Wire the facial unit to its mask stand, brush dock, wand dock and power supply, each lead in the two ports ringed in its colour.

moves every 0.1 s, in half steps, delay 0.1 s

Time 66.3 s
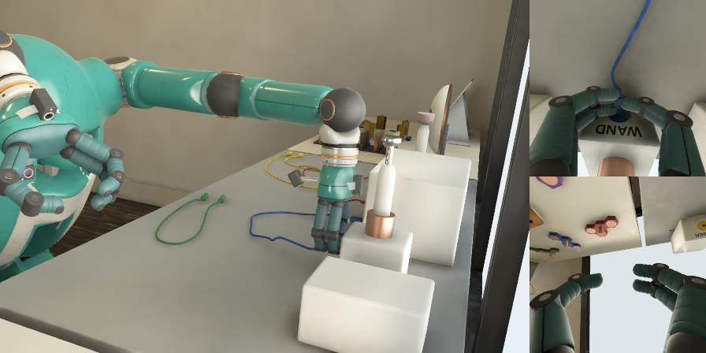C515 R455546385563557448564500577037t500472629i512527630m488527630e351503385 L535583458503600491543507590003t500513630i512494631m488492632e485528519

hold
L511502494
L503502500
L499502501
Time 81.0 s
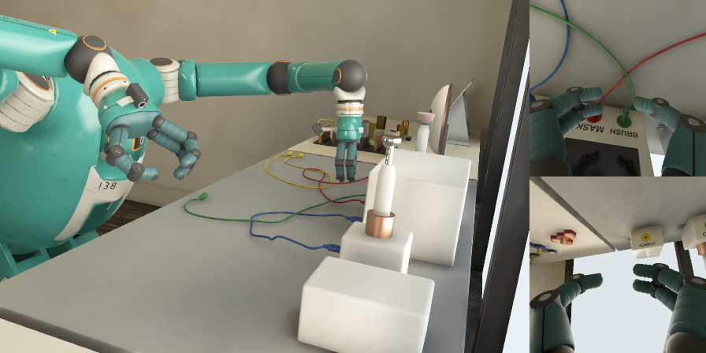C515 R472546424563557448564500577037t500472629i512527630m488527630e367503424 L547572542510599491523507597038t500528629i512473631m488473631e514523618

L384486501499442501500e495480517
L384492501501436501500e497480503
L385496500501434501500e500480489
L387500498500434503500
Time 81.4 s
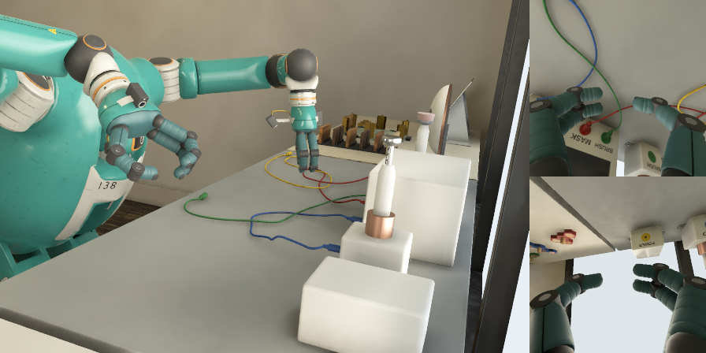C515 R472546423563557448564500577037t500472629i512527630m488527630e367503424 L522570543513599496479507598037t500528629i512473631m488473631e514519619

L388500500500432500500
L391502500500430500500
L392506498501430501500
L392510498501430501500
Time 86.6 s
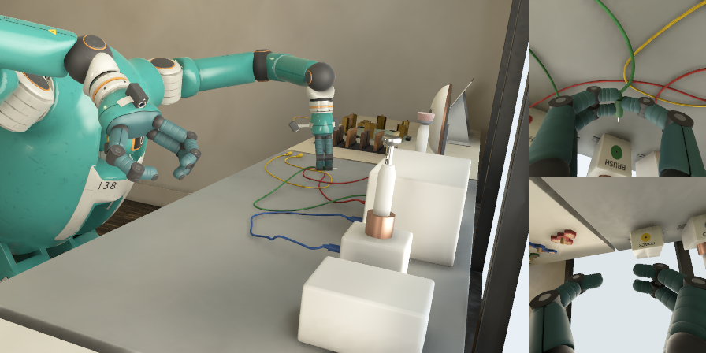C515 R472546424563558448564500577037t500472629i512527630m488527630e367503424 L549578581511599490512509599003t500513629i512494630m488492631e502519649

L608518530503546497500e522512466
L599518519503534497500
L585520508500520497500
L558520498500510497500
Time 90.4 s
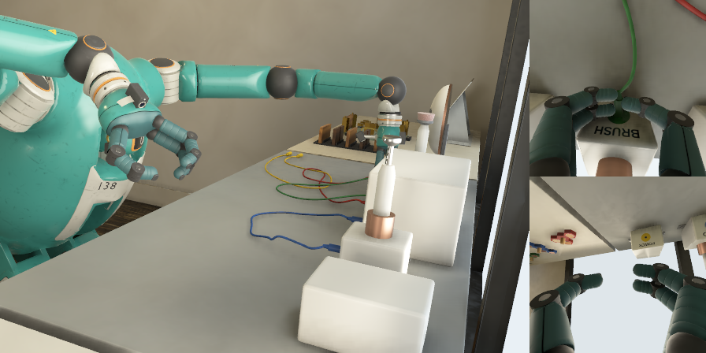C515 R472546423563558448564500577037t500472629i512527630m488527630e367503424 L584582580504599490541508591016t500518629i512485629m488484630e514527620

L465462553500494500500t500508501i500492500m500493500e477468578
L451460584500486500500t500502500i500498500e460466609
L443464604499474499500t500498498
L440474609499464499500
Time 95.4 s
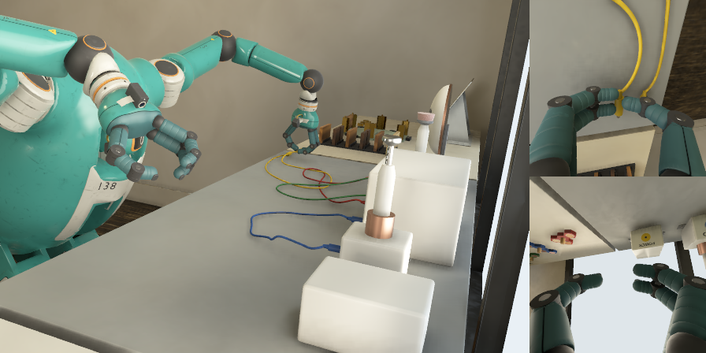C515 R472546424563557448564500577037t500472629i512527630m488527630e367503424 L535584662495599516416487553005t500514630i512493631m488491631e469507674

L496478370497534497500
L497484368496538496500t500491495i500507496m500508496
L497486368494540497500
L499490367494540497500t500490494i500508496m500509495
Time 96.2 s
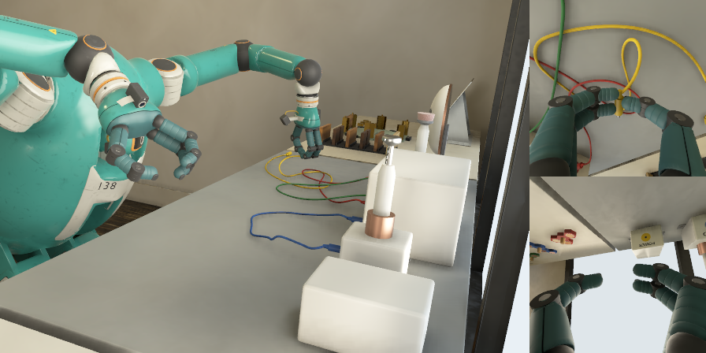C515 R472546423563558448564500577037t500472629i512527630m488527630e367503424 L534577605508599509458495591004t500514630i512493631m488491631e491515660

L503500368493540499500
L504500370494540500500
L504500370494540500500t500486491i500511493m500512493
L506502368493540499500
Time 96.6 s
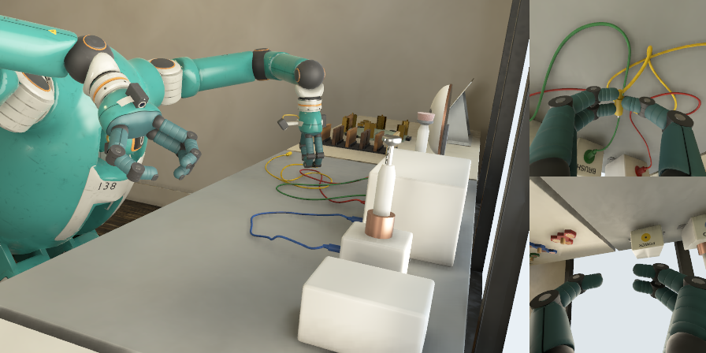C515 R472546424563558448564500577037t500472629i512527630m488527630e367503424 L535577577510599503487498599004t500514630i512493631m488491632e506520643

L509504368493538499500t500485490i500512493m500513492e546518399
L513508370494538500500e537514396
L514510371494536500500e530516389
L518512370494534500500t500483489i500513492m500515491e521520387
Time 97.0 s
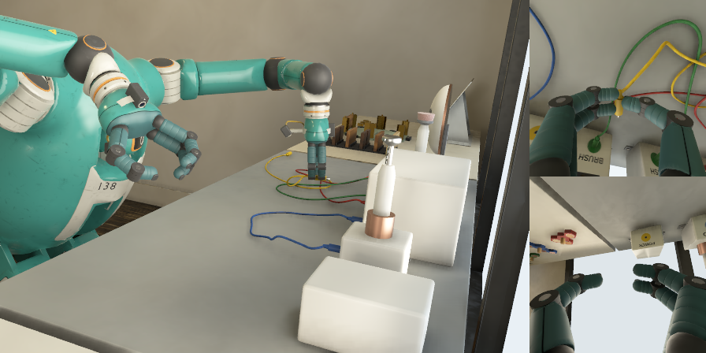C515 R472546423563557448564500577037t500472629i512527630m488527630e367503424 L538578548509599496516503599004t500514630i512494631m488491632e514524620

L523514374494532500500e512518388
L529518388494524500500t500482488i500514491e503516394
L534520408497516500500
L533520440497508500500t500481487i500515490m500517490
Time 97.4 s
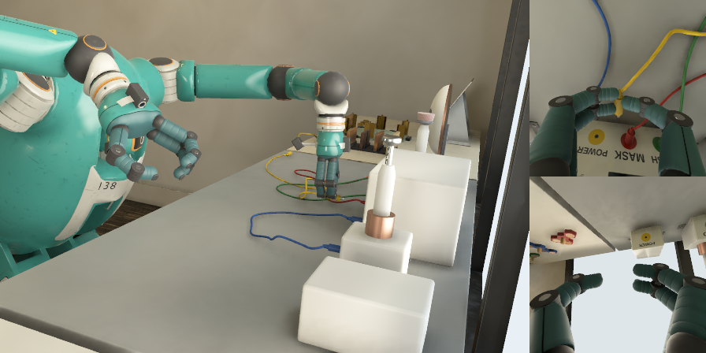C515 R472546423563558448564500577037t500472629i512527630m488527630e367503424 L543581522507599491536506593004t500513631i512493631m488491632e515527595

L527514470
L515508490
L504502499t500480485i500517489m500518488
hold
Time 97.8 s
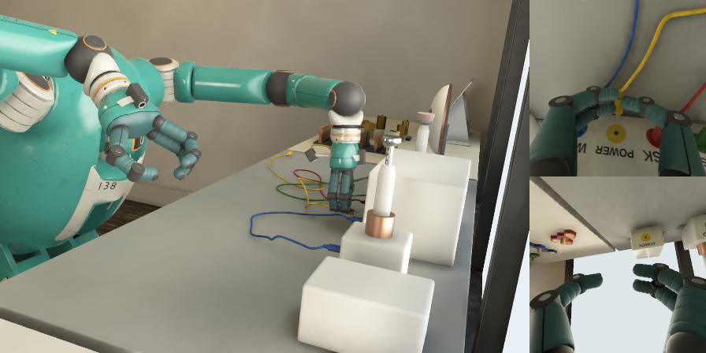C515 R472546424563558448564500577037t500472629i512527630m488527630e367503424 L548584516507599490538507592004t500513631i512493632m488491632e515529590

hold
Lt500479483i500518487m500519487
hold
L501500501t500478483m500520487
hold
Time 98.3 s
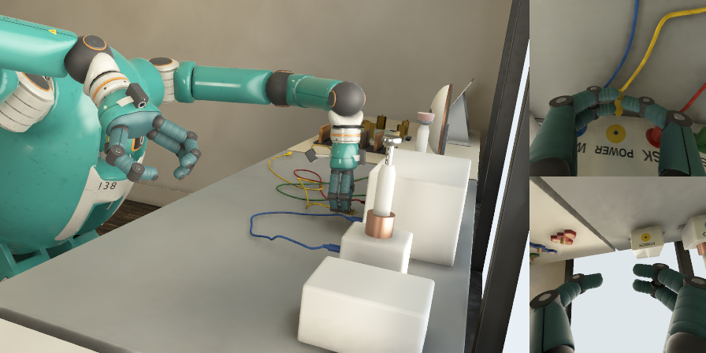C515 R472546423563558448564500577037t500472629i512527630m488527630e367503424 L548584516507599490538507592004t500513631i512494632m488491632e515529591

Lt500477482i500519487m500521486
hold
Lt500476481i500520486m500522485
hold
L506496497t500475479i500521484m500522484
L515490490500502497500
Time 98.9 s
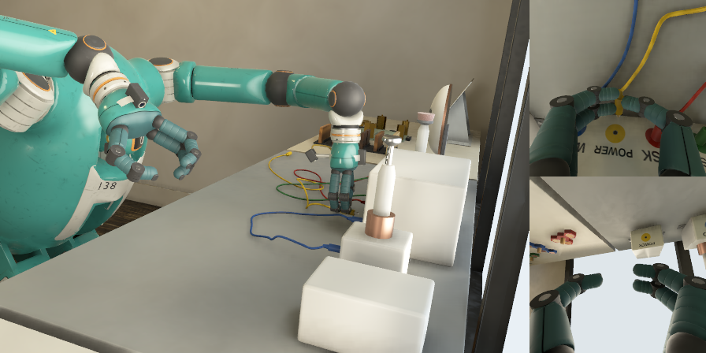C515 R472546423563558448564500577037t500472629i512527630m488527630e367503424 L548584516507599490538507592004t500513631i512494632m488491633e515529590

L522490486t500474478m500523483
L527494487
L525498488500502500500t500473477i500522483m500524483
L524500490
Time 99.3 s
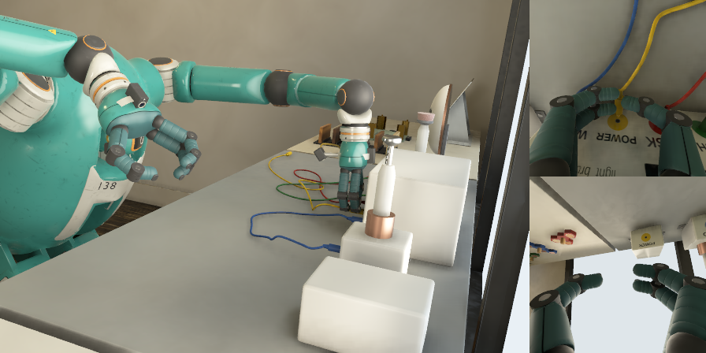C515 R472546423563558448564500577037t500472629i512527630m488527630e367503424 L554582513508599490539507592003t500513631i512494632m488491633e513528584

L515500493t500473476i500523482m500525482
L510500496
L508502497
hold
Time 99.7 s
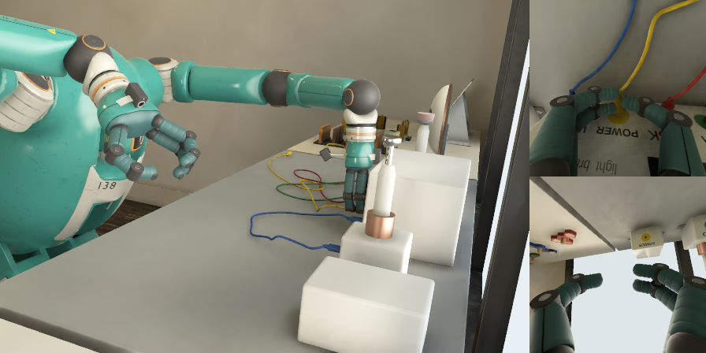C515 R472546424563557448564500577037t500472629i512527630m488527630e367503424 L555582512507599490540506592003t500513632i512494632m488491633e513528582

hold
L511502497
L517502494
L520502491
L520504491
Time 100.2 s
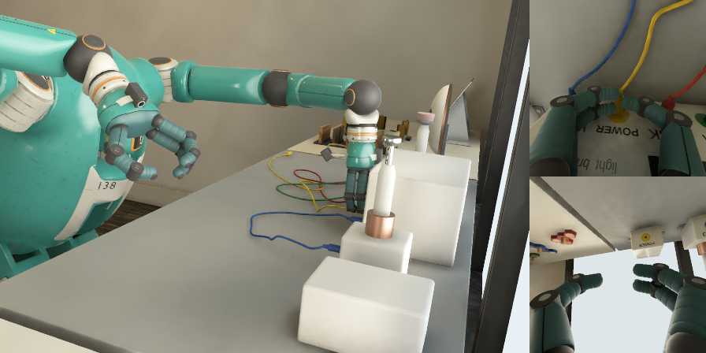C515 R472546424563557448564500577037t500472629i512527630m488527630e367503424 L556582512507599490540506592003t500513632i512494632m488491633e512528580

hold
hold
L517502494
hold
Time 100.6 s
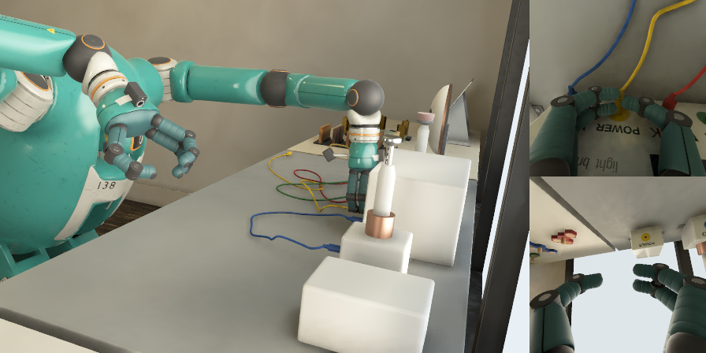C515 R471546424563557448564500577037t500472629i512527630m488527630e367503424 L557582512507599490540506592003t500513632i512494632m488492632e512529579

hold
L521502493
hold
L511502497
L500502503
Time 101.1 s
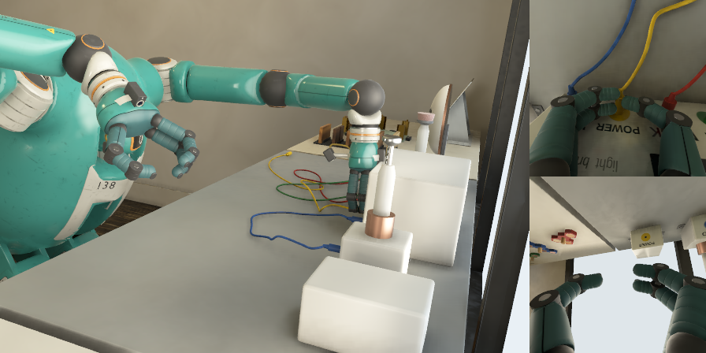C515 R471546424563557448564500577037t500472629i512527630m488527630e367503424 L557582512507599490540506592003t500513632i512494632m488492633e512529579

L497502503
L496502501
hold
hold
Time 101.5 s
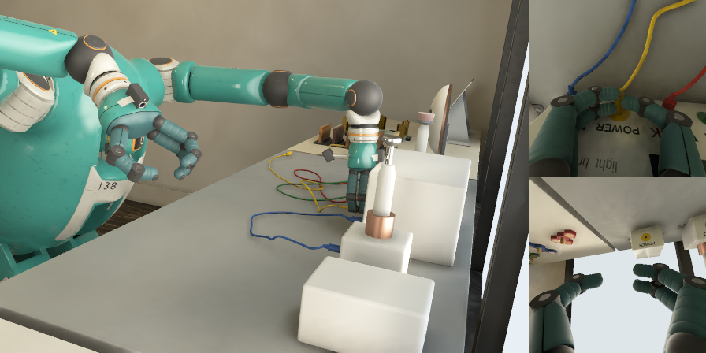C515 R472546423563558448564500577037t500472629i512527630m488527630e367503424 L557582512508599489540507592003t500513632i512495632m488492633e513529581

L503502500
L508502497
L510502496
L511502497
L507502499
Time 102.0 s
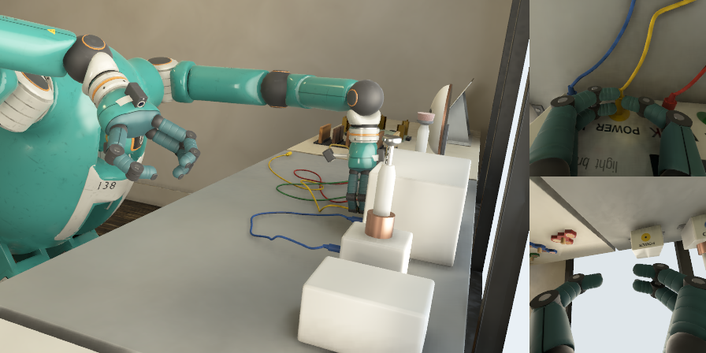C515 R472546424563557448564500577037t500472629i512527630m488527630e367503424 L557582512507599490540506592003t500513632i512495632m488492633e512529580

L503502500
hold
L503502500
hold
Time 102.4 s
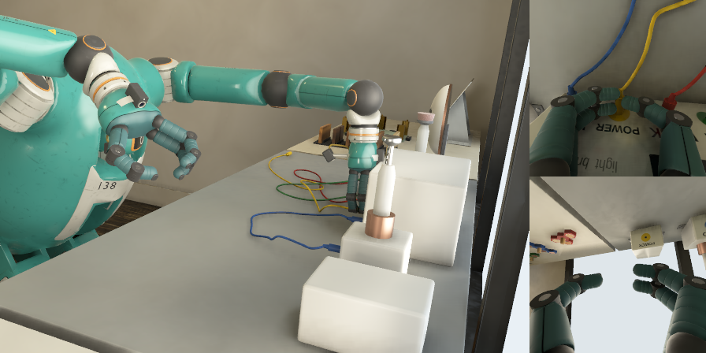C515 R472546424563557448564500577037t500472629i512527630m488527630e367503424 L557582512508599490540507592003t500513632i512495632m488492633e512529581

hold
L500500500
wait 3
Lt500474478i500521484m500523483
L501502501t500485487i500508491m500510491
Lt500503496i500489497m500492497
Lt500514498i500480498m500482498
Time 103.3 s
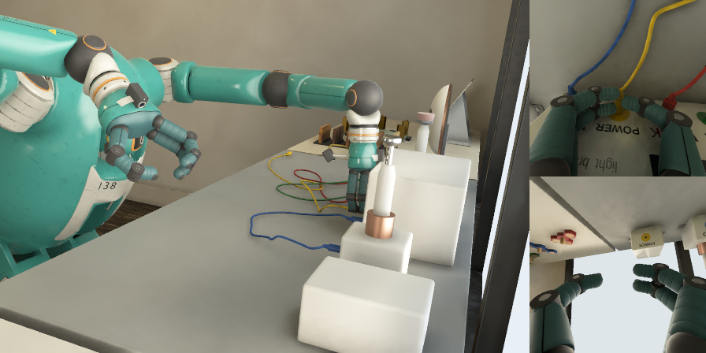C515 R472546423563557448564500577037t500472629i512527630m488527630e367503424 L557582512508599490540506592004t500513630i512493630m488490631e512529581

Lt500517500i500479500m500481499
Li500485501m500486500
Lt500505500i500494500m500495500
Li500499500
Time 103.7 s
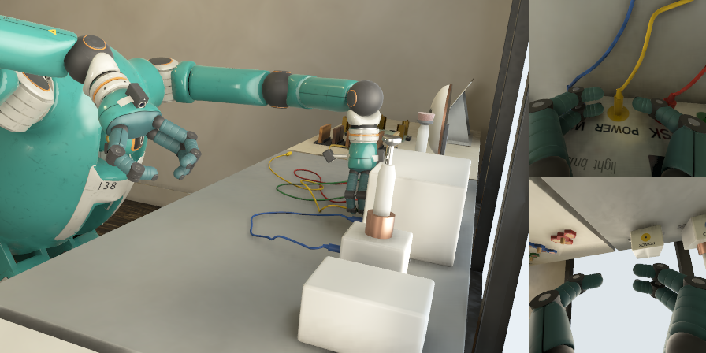C515 R472546423563558448564500577037t500472629i512527630m488527630e367503424 L557582512508599490540507592038t500529630i512473630m488473630e512529581

Lt500499500
hold
hold
L500498500
L499492504
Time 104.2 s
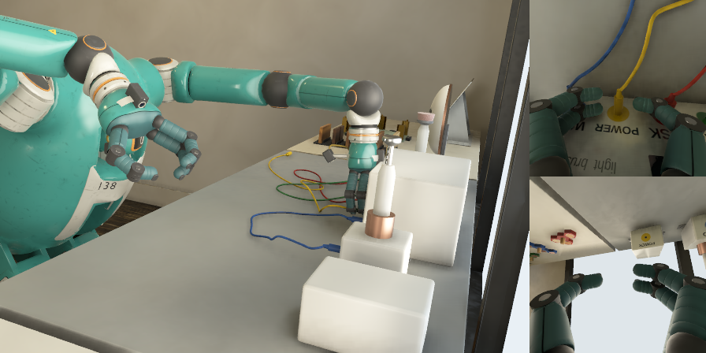C515 R472546423563558448564500577037t500472629i512527630m488527630e367503424 L557582512508599490540507592037t500528630i512474630m488474630e512529581

L493480516
L486470537500498500500
L480466572500496500500
L476468605500492500500
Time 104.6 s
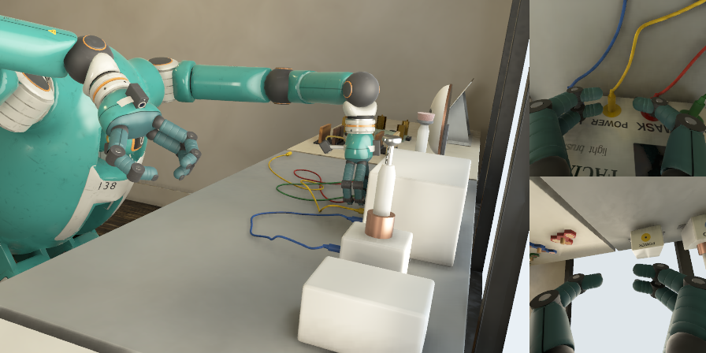C515 R472546423563558448564500577037t500472629i512527630m488527630e367503424 L554577520508599490538506592037t500528630i512474630m488474630e515526592

L476472622499486501500
L474478629499480501500e494484634
L474484629500476500500e482478630
L477488629501472501500
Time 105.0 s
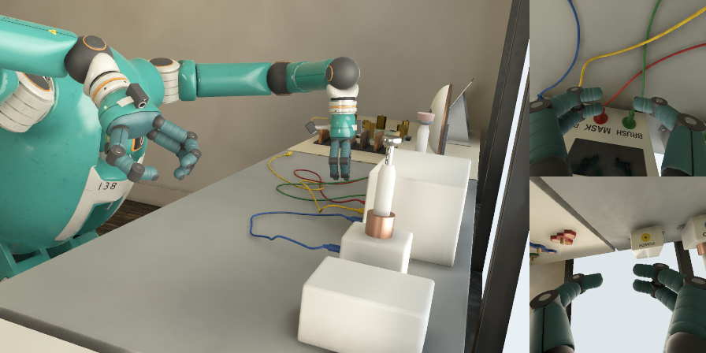C515 R472546423563557448564500577037t500472629i512527630m488527630e367503424 L548572547510599490526507596037t500528630i512474630m488474630e514523621

L480490629501468501500
L477494629501468501500
L479494627500468500500
L480494629500466500500
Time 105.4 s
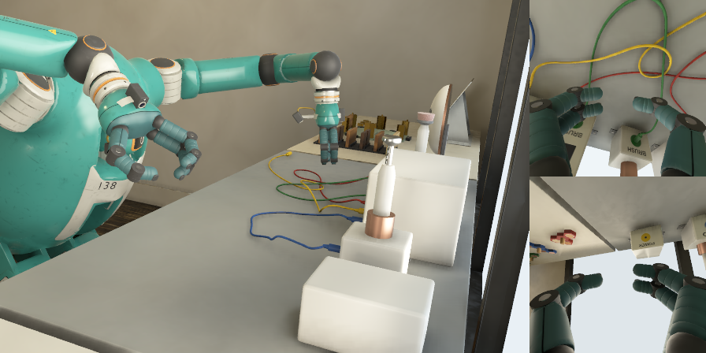C515 R472546423563558448564500577037t500472629i512527630m488527630e367503424 L544570575513599493502507600037t500528630i512474630m488474630e504520646

L481496627501464501500
L480498626501464501500
L481498625500462500500
L481500627500462500500
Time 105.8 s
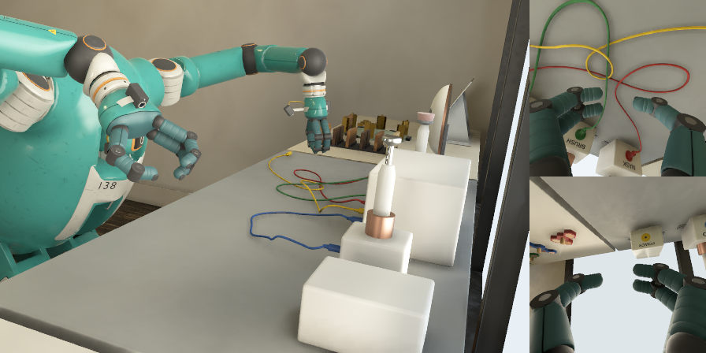C515 R472546423563557448564500577037t500472629i512527630m488527630e367503424 L539570603514599497475507596037t500528630i512474630m488474630e486513665

L481502627500462500500
L481502627500462500500
L481502627503462500500e417472533
L481504627503460500500
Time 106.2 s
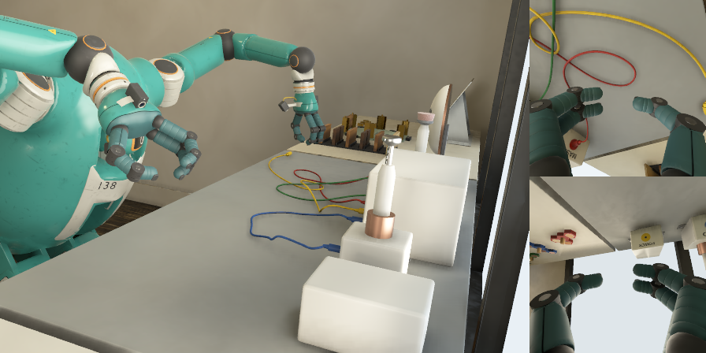C515 R472546423563558448564500577037t500472629i512527630m488527630e367503424 L535570631515599501448507585037t500528630i512474630m488474630e466505674

L483506626500460500500
L483508626500460500500
L483512626501460499500
L483514620501462499500e460490506
